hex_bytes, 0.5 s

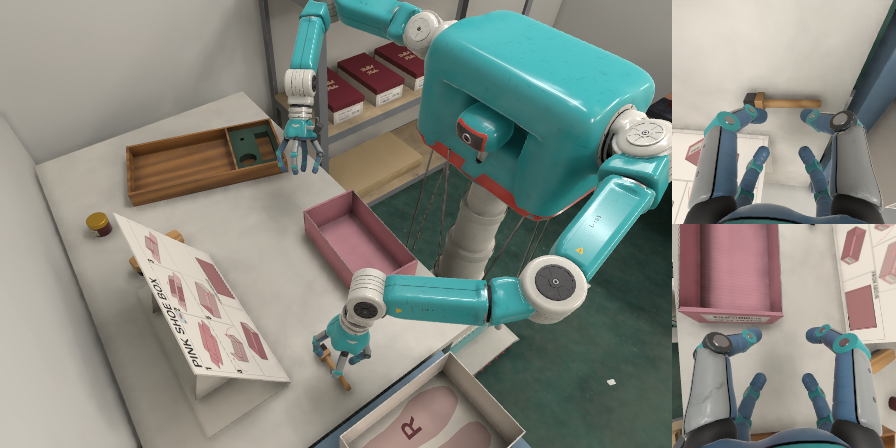R -97 761 857, -3 81 -59, -99 7 16, 67, tips 0 -40 123, 40 0 123, 0 40 123, -39 0 123. L 0 850 382, -26 96 -9, 96 24 -15, 53, tips 0 33 123, 33 0 123, 0 -33 123, -34 0 123. Base. Camera 927, 0 75 66, 100 0 0

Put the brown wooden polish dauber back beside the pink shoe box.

7FC80D7FB80080080078A8008008008008008008008008008008008007F580380B802802812944800800800800800800800800800800800800800800800
